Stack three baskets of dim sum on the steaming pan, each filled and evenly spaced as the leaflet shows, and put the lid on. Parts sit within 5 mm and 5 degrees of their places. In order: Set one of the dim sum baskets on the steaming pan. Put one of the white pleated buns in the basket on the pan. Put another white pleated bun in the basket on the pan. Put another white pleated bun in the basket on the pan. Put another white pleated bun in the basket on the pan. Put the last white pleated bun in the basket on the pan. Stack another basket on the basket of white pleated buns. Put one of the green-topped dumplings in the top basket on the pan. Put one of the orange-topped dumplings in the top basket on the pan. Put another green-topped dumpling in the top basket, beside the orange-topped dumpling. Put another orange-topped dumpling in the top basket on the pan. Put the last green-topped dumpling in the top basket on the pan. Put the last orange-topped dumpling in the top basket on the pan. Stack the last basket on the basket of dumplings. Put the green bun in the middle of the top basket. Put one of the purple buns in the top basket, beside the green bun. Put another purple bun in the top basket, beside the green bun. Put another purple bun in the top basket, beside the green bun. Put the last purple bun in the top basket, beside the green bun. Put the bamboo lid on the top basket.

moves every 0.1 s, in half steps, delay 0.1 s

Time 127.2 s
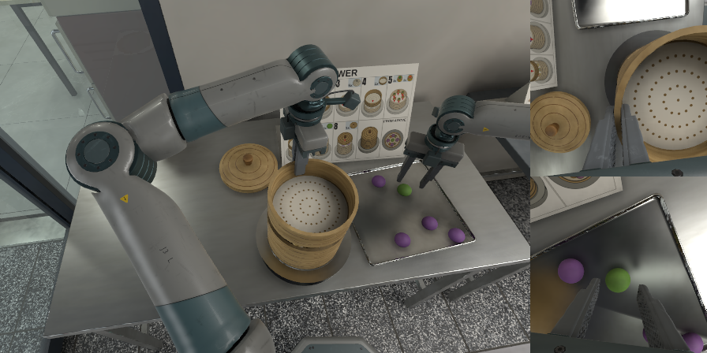C555 R606687376500600500593500464054e674599330 L517644356500600501526501403008e441588319

L501512496
L501512496
L501512498e503502503
L501512498
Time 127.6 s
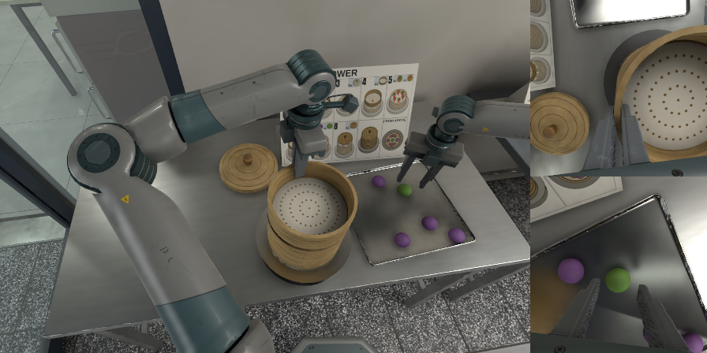C555 R606687376500600499593500464054e674599330 L517646356500600500526500403008e441590319

L501510498500500500522
L501506496
hold
hold
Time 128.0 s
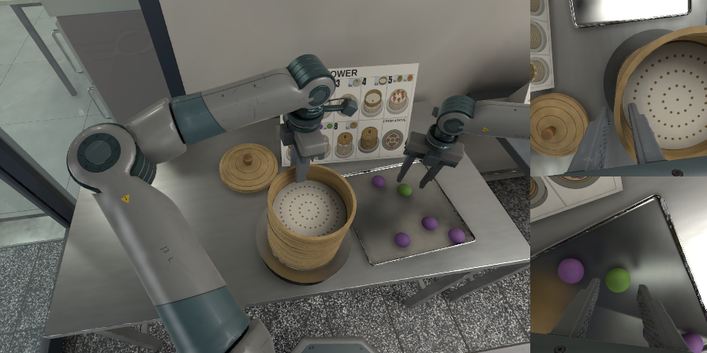C555 R606687376500600500593500464054e674599330 L517648356500600500526500403030e440590319

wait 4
L499500497
hold
hold
L499498497
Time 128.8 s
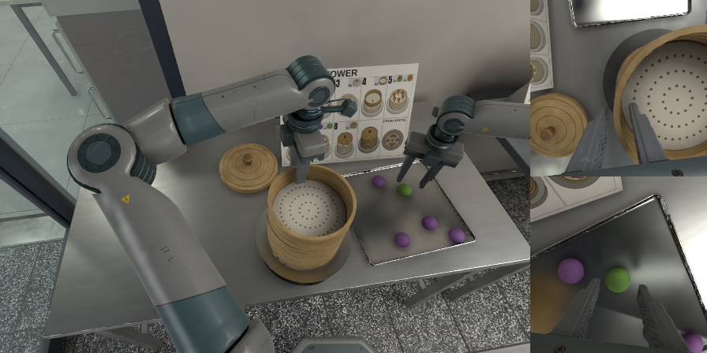C555 R605687376500600499593500464054e674599330 L517649356500600500526500403030e440590319

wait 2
R501520498
R501540498
R501556498
R499554497502500501497
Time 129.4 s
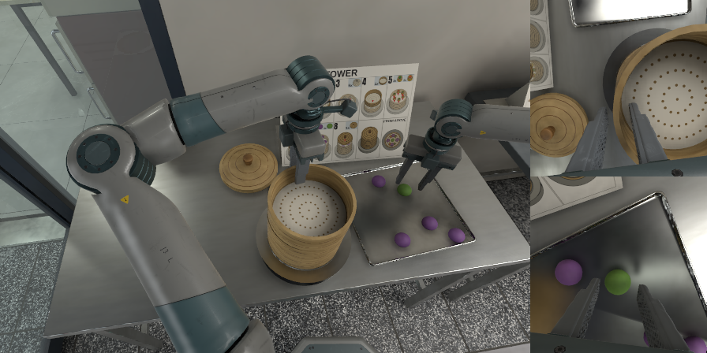C555 R606691376500600499593500464054e674600330 L517649356500600500526500403030e440590319

R499544497502500501496
R499532497
R501520498500500500497
hold
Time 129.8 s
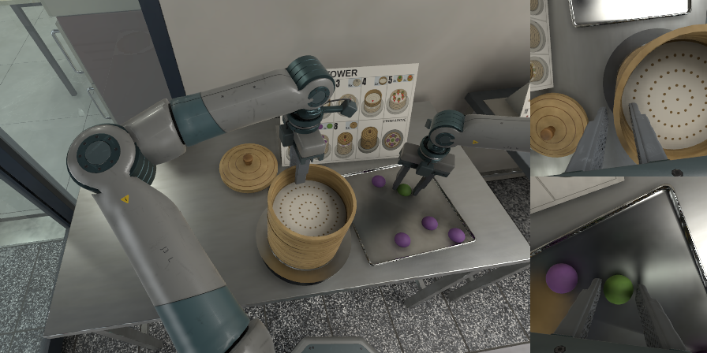C555 R605698376500600500593500464050e674605332 L517649356500600500526500403030e440590319

hold
R501498498500500500497
hold
R501498498500500500497
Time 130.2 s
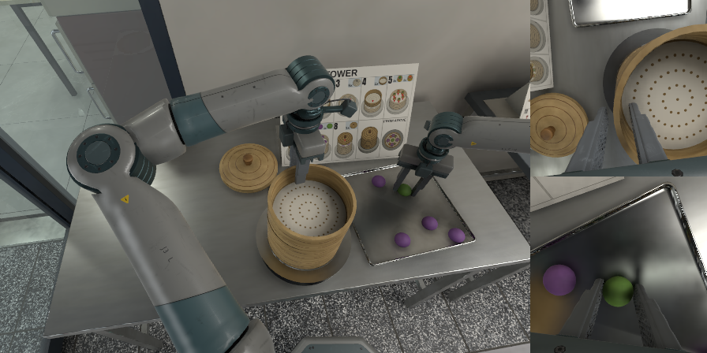C555 R605699376500600500593500464044e674606332 L517649356500600500526500403030e440590319

R501498498
R501498498502500501497
hold
hold
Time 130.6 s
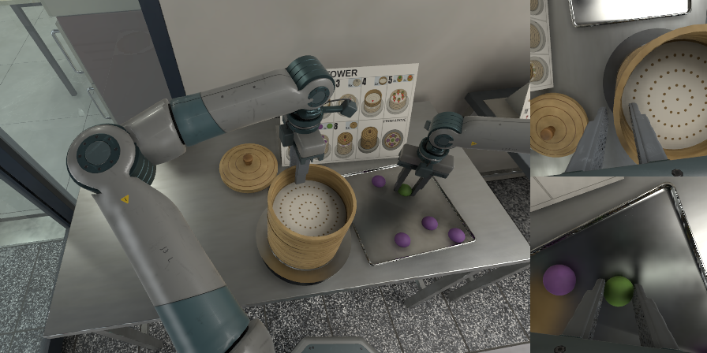C555 R606699376500600500593500464040e674606332 L517649356500600500526500403030e440590319

hold
hold
R499498497500500500497
R499498497500500500496
R497498497500500500508
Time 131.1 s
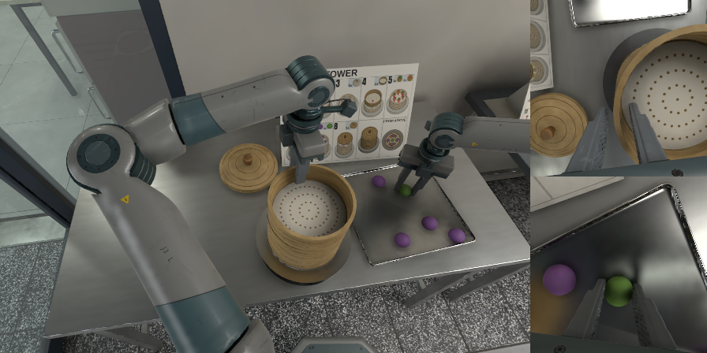C555 R606699376499600500593501464037e674606332 L517649356500600500526500403030e440590319

hold
R499498497500500500508
hold
hold
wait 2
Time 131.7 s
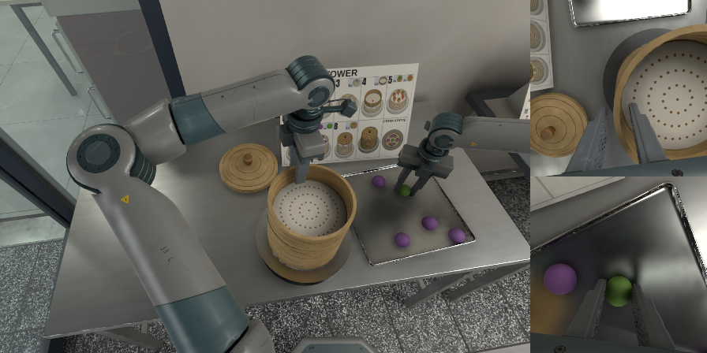C555 R605699376499600500593501464036e674606332 L517649356500600500526500403030e440590319

R499470497e494480500 L501472498
R497440497 L498442499
R484406492 L489414511
R471390482 L476408527500498500528
R448384473 L454440555
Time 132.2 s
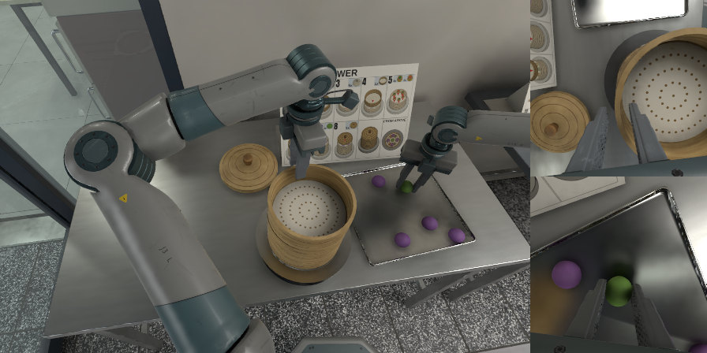C555 R605692375499600500593501464036e674601331 L516642357500600500526500403030e441587318

R432386465 L435482577
R421392460499502497500e446434506 L423524592e493528506
R416396456e440432504 L419546595
R414398455e436434505 L421556596
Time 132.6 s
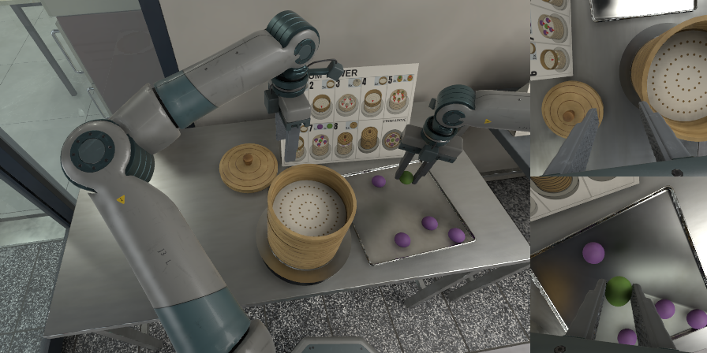C555 R595674371500600501593500464036e669591330 L508636367501600499526499404058e440587318

R415398453e437440503 L423562592
R415398453e435440500 L426570589
R415398453499502502500e432440497 L430582584
R413400453e429442495 L438596574
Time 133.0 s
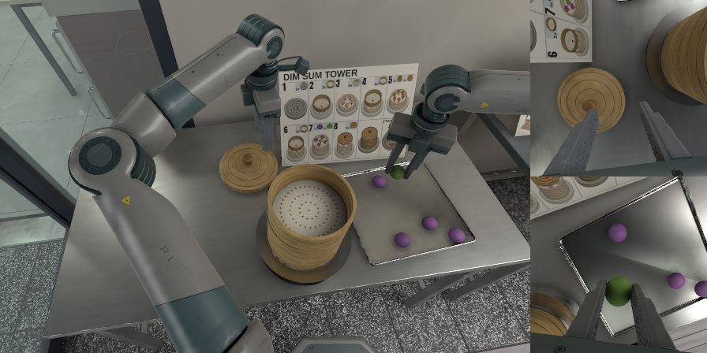C555 R581657364501600501593500463036e659579331 L495646383501600499526499404058e439593320

R411404452e425444494 L449606564
R406410450e419448494 L461618549504498501500
R400420448e410452492 L470622538
R394434443500502500500e403458494 L482612523
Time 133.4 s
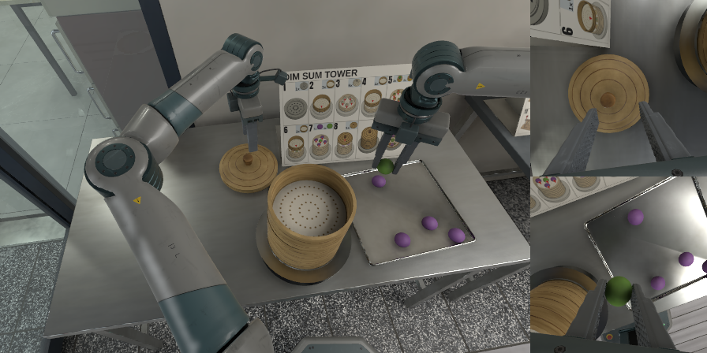C555 R567642356500600500593500462036e647569329 L486662394501600499527499404058e440602323

R388450441e397466494 L489594511
R383470436e392474496 L497560503
R379486435e390484495
R379504435e389492497
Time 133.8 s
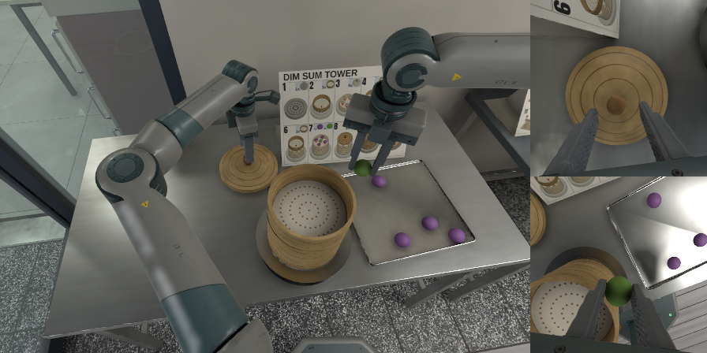C555 R548633347501600500592499461036e631562327 L483679397500600500527500404058e439610324

R383514436499502502500e389500497
R397518444e403504496
R416516456e420508496
R447510470e449508497
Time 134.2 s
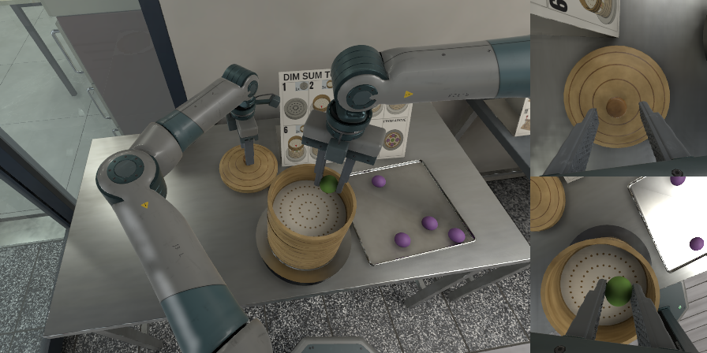C555 R529634337501600500592499461036e613561326 L483680397500600500527500404058e439610324

hold
hold
hold
hold
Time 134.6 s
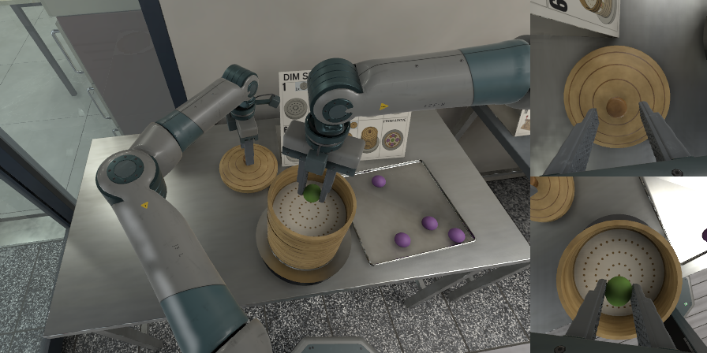C555 R522636334500600500592500460036e607561326 L483680397500600500527500404058e439611324

hold
hold
hold
R505498498
hold
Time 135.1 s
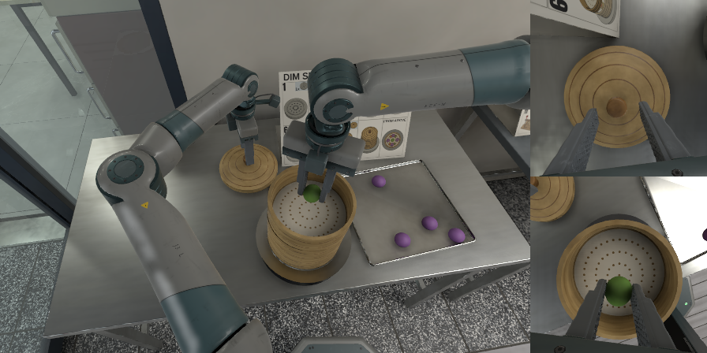C555 R522636334500600500592500460036e607561326 L483680397500600500527500404058e439611324

hold
hold
hold
R503526497
R503554497
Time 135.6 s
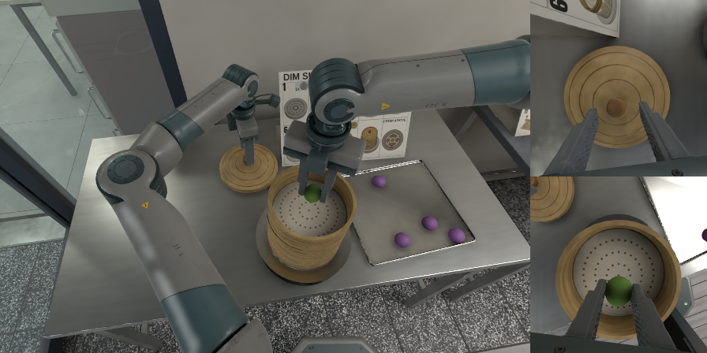C555 R523636334500600500592500460036e607561326 L483680397500600500527500404058e439611324

R503580497
R503584499
R501570498e493532519
R501550496500500500510
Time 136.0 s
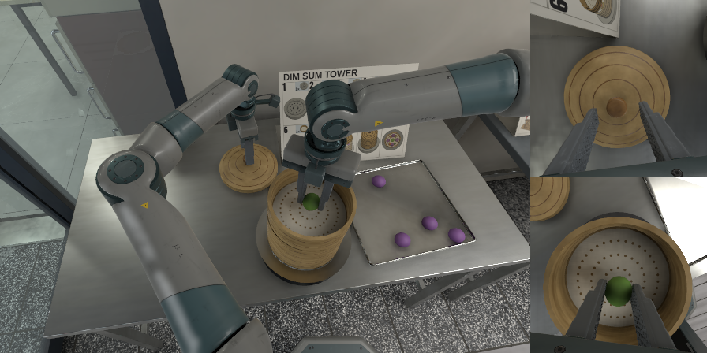C555 R523646334501600500592499460036e607566329 L483680397500600500527500404058e439611324

R501526496502500501504
R503510497502500501503
R503502499
hold
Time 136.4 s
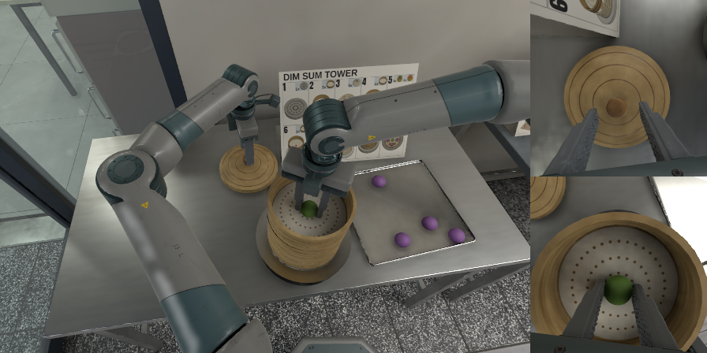C555 R523653334500600500592500460040e606568330 L483680397500600500527500404058e439611324

hold
hold
hold
R503468497
R503436497
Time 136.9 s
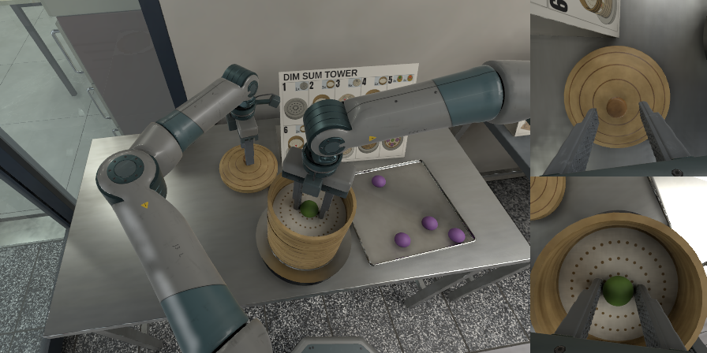C555 R523653334500600500592500460049e606568330 L483680397500600500527500404058e439611324

R505398498499502502500
R515380500499506502504e518452471
R549388502500514500500
R586410506500524500500
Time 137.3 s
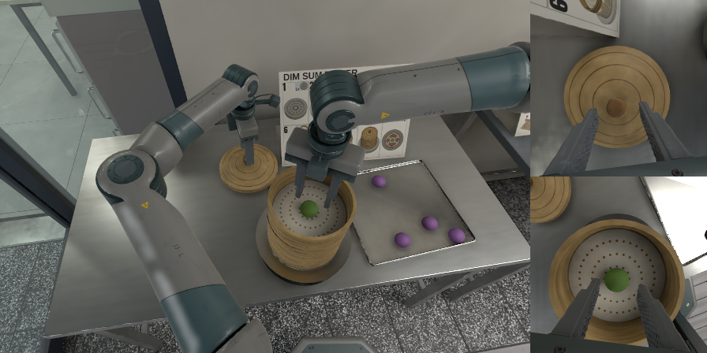C555 R523640334500600500591500459053e608563327 L483680397500600500527500404058e439611324

R618446506500532500500
R636478509500536500500e624480487
R641510508498538499500e627492490
R639532508498538499500e622502490
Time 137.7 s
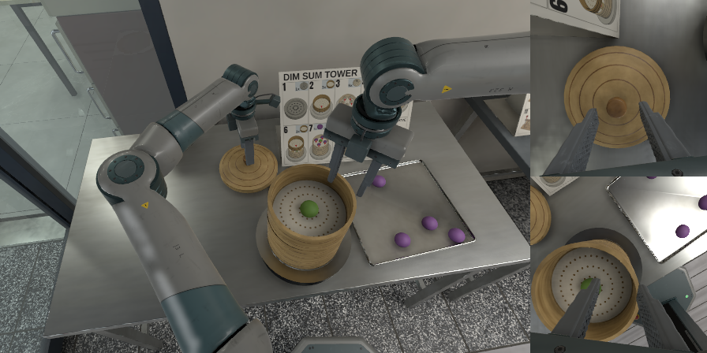C555 R542629336499600501583501444053e624556323 L483680397500600500527500404058e439611324

R630556504498538499500
R622574501498540499500
R610592499501540498500
R599602494501540498500e577532500
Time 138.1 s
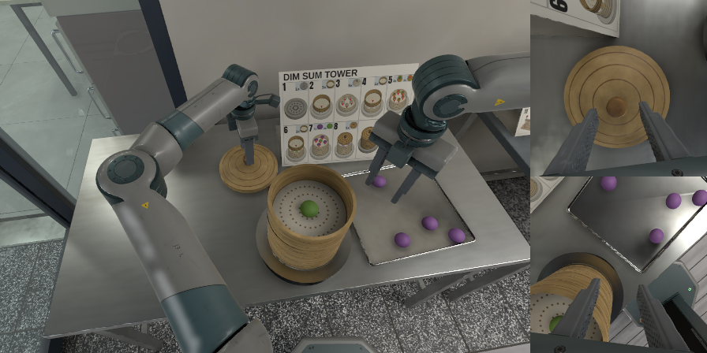C555 R563639337499600500568500427053e644557322 L483680397500600500527500404058e439611324

R587612492501540498500e563536504
R579618490500540500500e555540509
R575624489500540500500e547546512
R571626489500538500500e543550517
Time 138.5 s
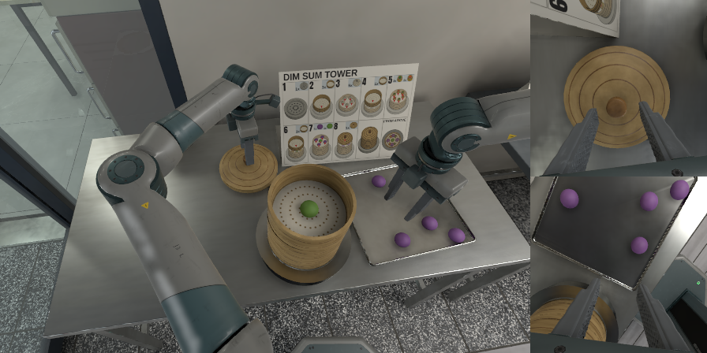C555 R577657336500600500550500413053e655562322 L483680397500600500527500404058e439611324

R569626489500536500500e538554517
R567622488500532500500e535558520
R560608489500526500500e531558519
R551588490500518500500e526550515
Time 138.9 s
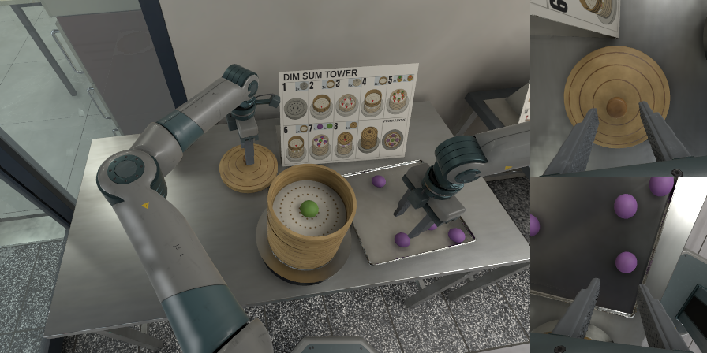C555 R587675335500600500533500406053e662570324 L483680397500600500527500404058e439611324

R533556494
hold
hold
hold
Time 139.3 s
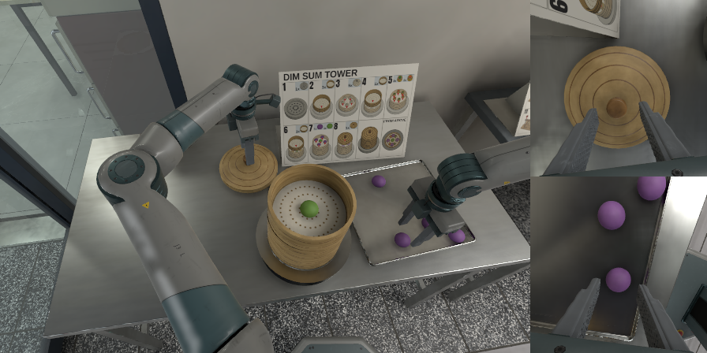C555 R593687334500600500526500403053e666576326 L483680397500600500527500404058e439611324

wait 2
R503520499
R503542499
R503556499
R501554498500500500497e494550526
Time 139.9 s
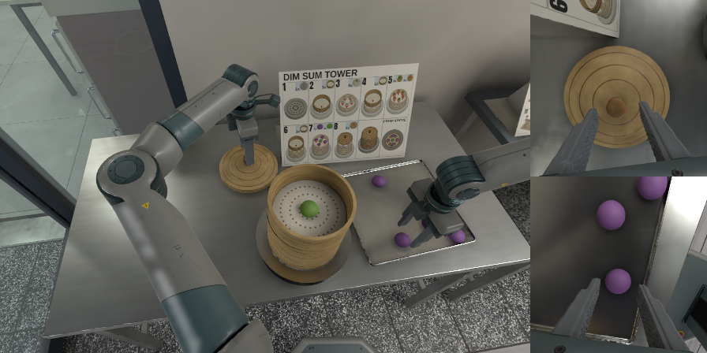C555 R593690334500600500526500403053e665578327 L483680397500600500527500404058e439611324

R501544498500500500496e498546521
R501534498500500500497
hold
hold
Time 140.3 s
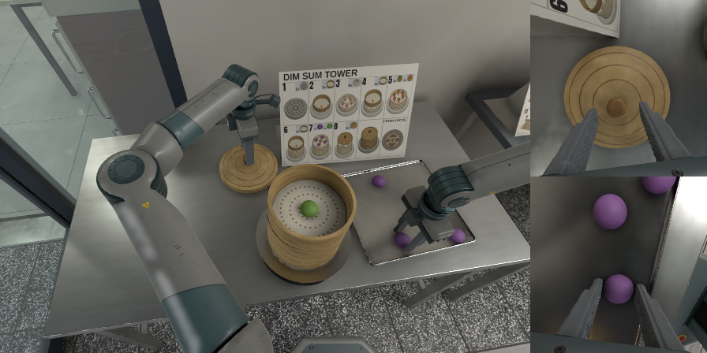C555 R593698334500600500526500403047e665585330 L483680397500600500527500404058e439611324

R501502498
R501500498502500501497
hold
R501498498500500500497
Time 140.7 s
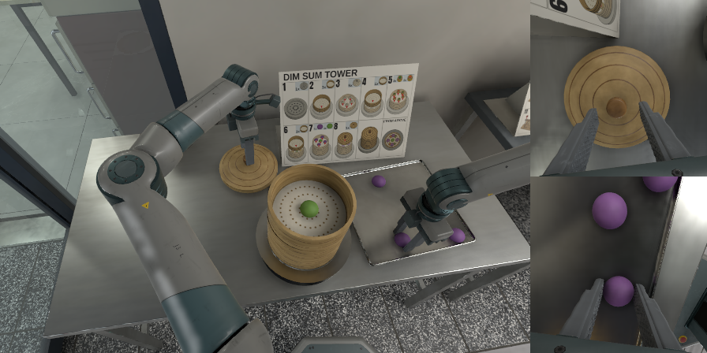C555 R593699334500600500526500403044e665586331 L483680397500600500527500404058e439611324

hold
hold
R501498498500500500497
hold
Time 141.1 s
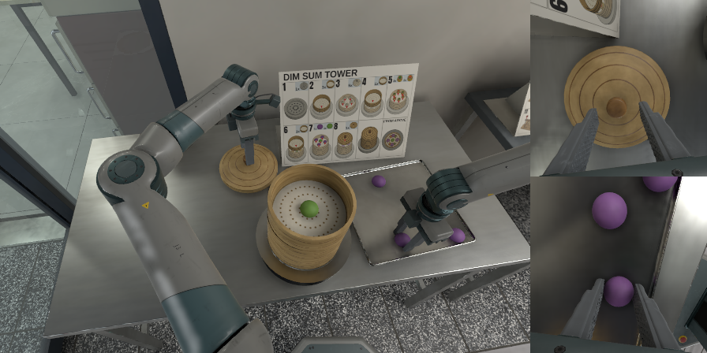C555 R593699334500600500526500403042e665586331 L483680397500600500527500404058e439611324

hold
R501470498
R501440498500500500497
R494404498502500501496e511440468
R485382494500502500508e506428464
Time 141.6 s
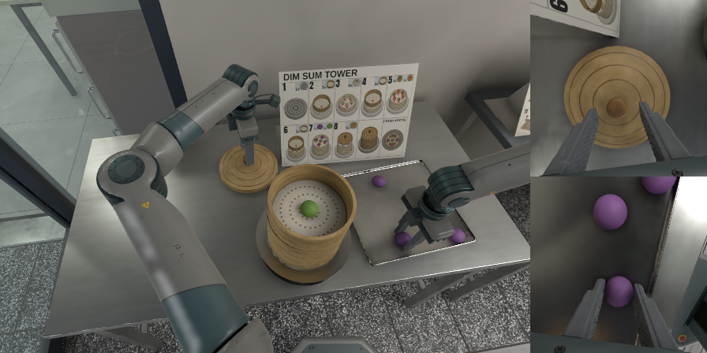C555 R593696334500600500526500403039e665584330 L483680397500600500527500404058e439611324

R469370492500502500500e490422466
R453370488500504500508e475426471
R441374485e462430476
R433378484500504500500e452434479
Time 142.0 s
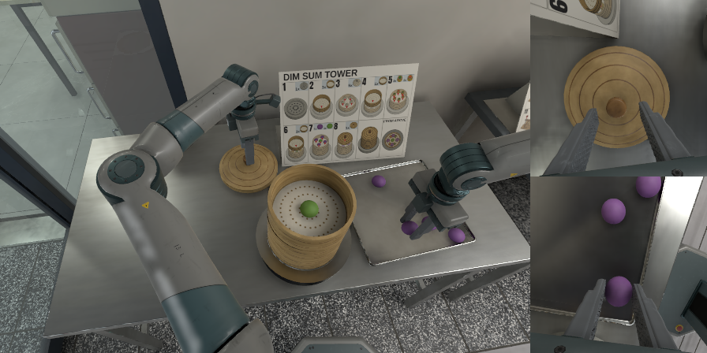C555 R589676334500600501525500403038e665571324 L483680397500600500527500404058e439611324

R429380485e448438479
R425382483497504501500e443440480
R422382484499504502500
R420384485500504500500
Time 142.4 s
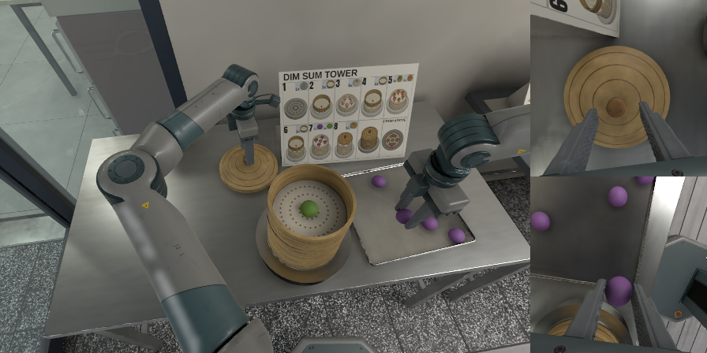C555 R578657332500600500523500403037e657560320 L483680397500600500527500404058e439611324

R415390488500504500500
R407398489500504500500
R395414493500506500500e404464492
R383432497e389472497
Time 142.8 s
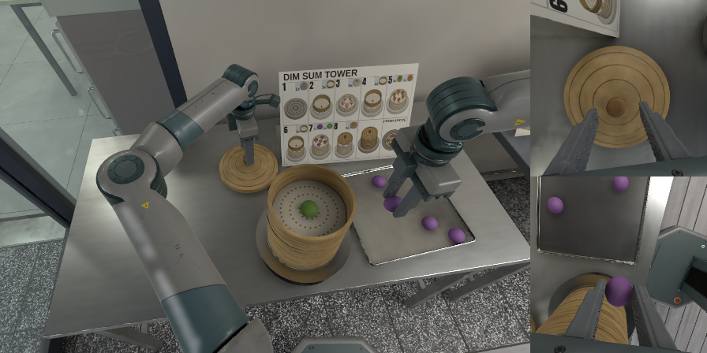C555 R566640330500600500521500402037e646551316 L483680397500600500527500404058e439611324

R373454501500504500500e376484503
R366474503499504502500e370498509
R364494506501504503500
R364508506501504503500
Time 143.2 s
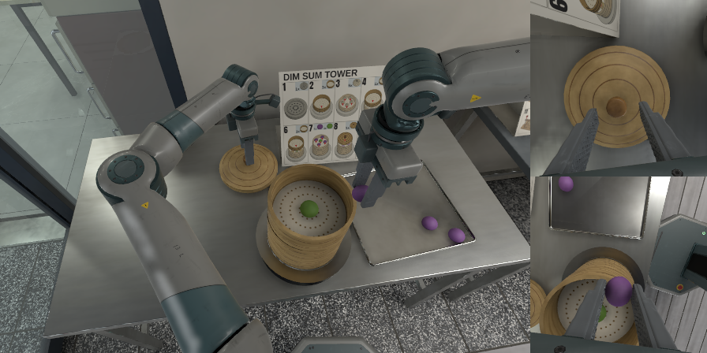C555 R547630330501600500518500402037e626547316 L483680397500600500527500404058e439611324

R366520507501504503500
R369528506501504503500
R385532504e383536501
R407530502e404532498
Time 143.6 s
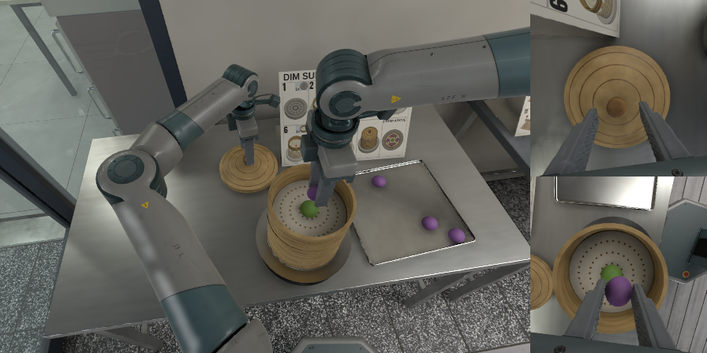C555 R524631331501600499516499401037e604551318 L483680397500600500527500404058e439611324

R442520501e439522497
Re469516503
R494502500
hold
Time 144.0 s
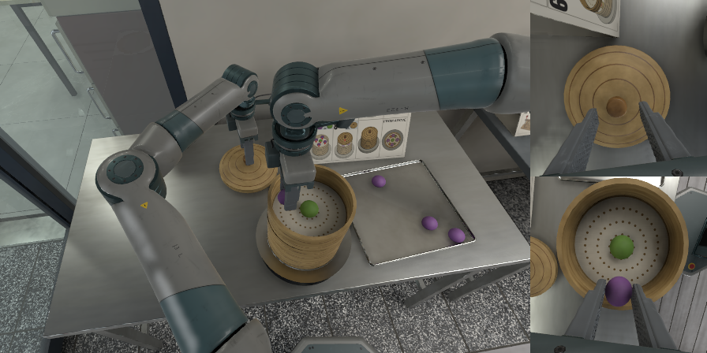C555 R509636331500600499515499401037e592555317 L483680397500600500527500404058e439611324

hold
hold
R503526499
R503554499
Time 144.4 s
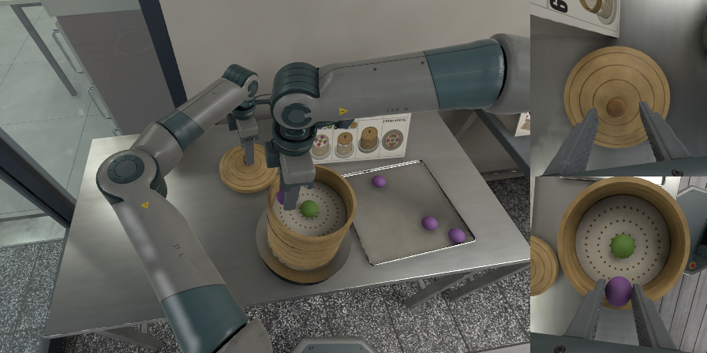C555 R509636332500600500515500401037e592555317 L483680397500600500527500404058e439611324

R503578499
R501584496
R501570496
R503550497500500500510
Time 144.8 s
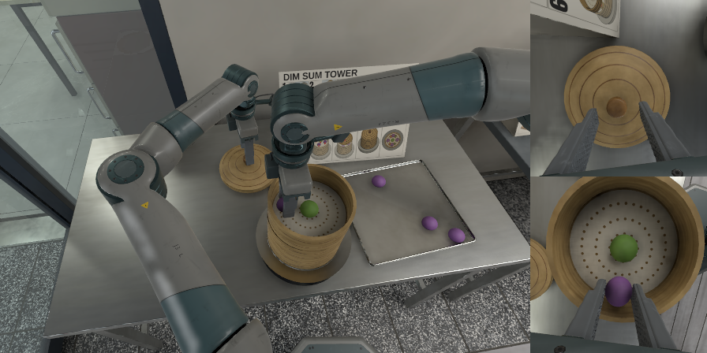C555 R509646332500600500515500401037e591559320 L483680397500600500527500404058e439611324

R503526497500500500504
hold
hold
hold
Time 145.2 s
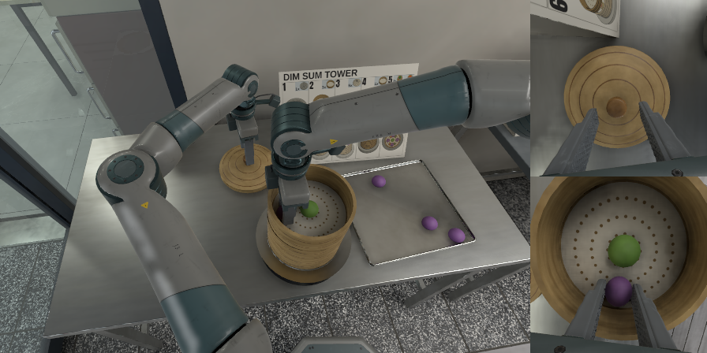C555 R509653332500600500515499401037e591562322 L483680397500600500527500404058e439611324

R501498498
R501498498502500501508
hold
hold
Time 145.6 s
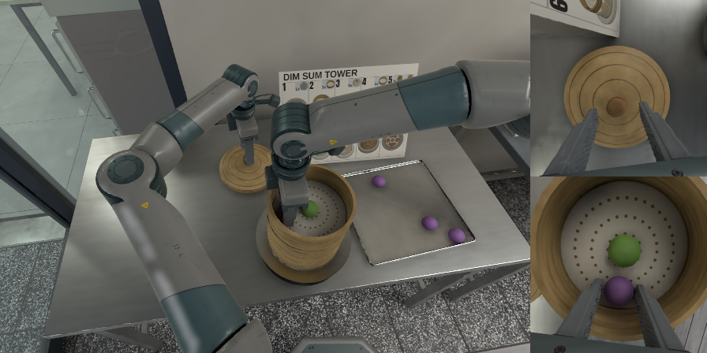C555 R509653332500600500515500401049e590562322 L483680397500600500527500404058e439611324

hold
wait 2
R503468499
R503438499500502500500e503478486
R506400500e509466478
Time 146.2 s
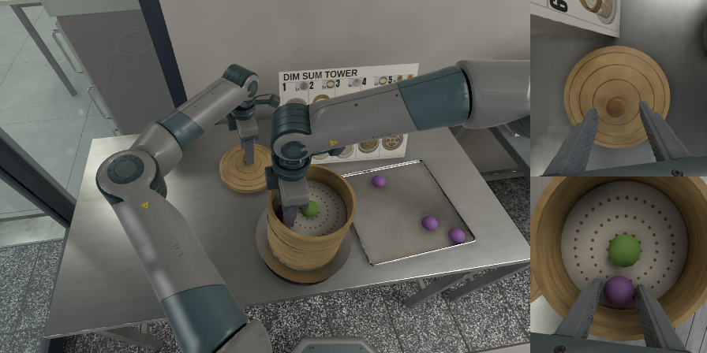C555 R509652332500600500515500401049e591561321 L483680397500600500527500404058e439611324

R514382503500504500504e515460474
R539386520500510500500
R568404540500514500500
R597432560500518500500
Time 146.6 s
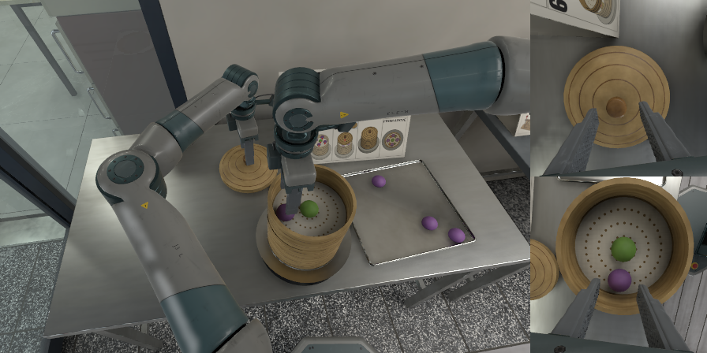C555 R511636333500600500513500401053e594555317 L483680397500600500527500404058e439611324

R610456569500522500500
R617480574498524499500
R619498575498524499500e590504518
R619516575501524498500
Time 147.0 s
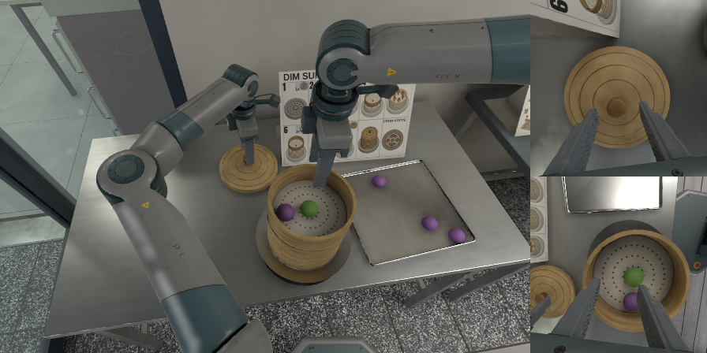C555 R527627344499600500501500400053e609552319 L483680397500600500527500404058e439611324

R617528574501524498500
R616542572501524498500
R612556570500526500500
R605570565500526500500
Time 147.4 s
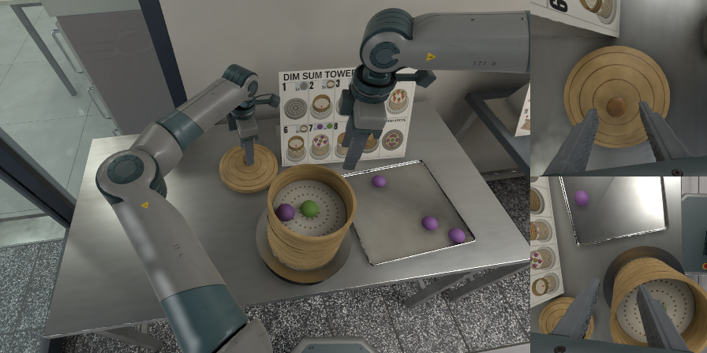C555 R545631356500600500488500401053e623553322 L483680397500600500527500404058e439611324

R597582560500526500500e561540524
R590592555501524498500
R583600550501524498500
R576608547503524499500
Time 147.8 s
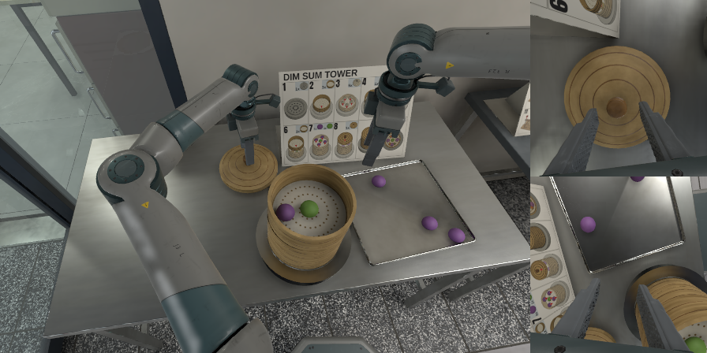C555 R561643367500600499473499404053e634559325 L483680397500600500527500404058e439611324

R573614544502524501500
R569618542502524501500
R568618540500524500500e527562530
R566616539500522500500
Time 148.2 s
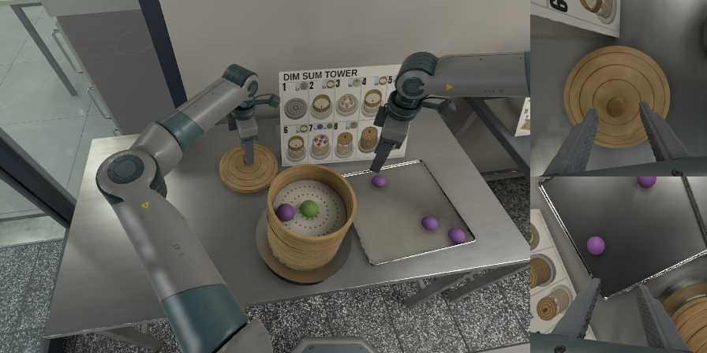C555 R572659374500600500462500407053e642568330 L483680397500600500527500404058e439611324

R564614538500520500500e529576531
R557602535502516501500e535586531
R548584530e531576525
R532552517503506499500e518550516
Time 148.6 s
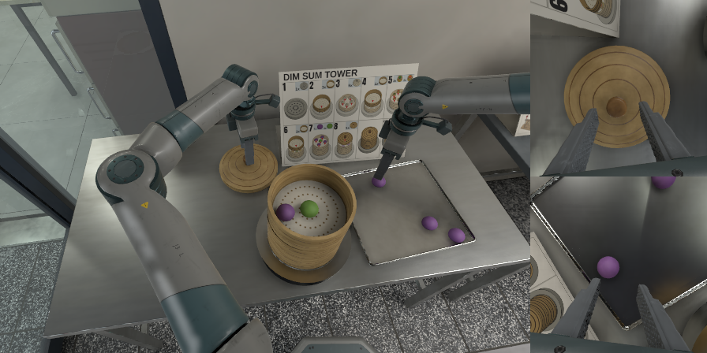C555 R583680382500600499450499413053e647579335 L483680397500600500527500404058e439611324

Re505526509
R506506500
hold
hold
